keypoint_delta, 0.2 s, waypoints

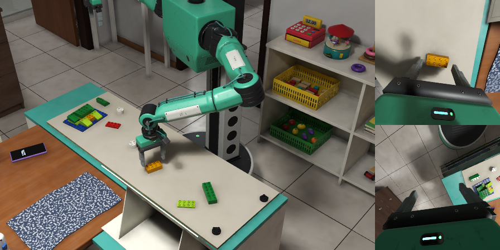R -458 900 2111, 1 100 0, 51 0 -86, 110. L -146 1164 1360, 0 100 -1, -87 0 -50, 77. Base. Camera 1224, -1 59 81, 100 1 0

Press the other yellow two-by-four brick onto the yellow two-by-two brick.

R500500500 L500507501 B500500500
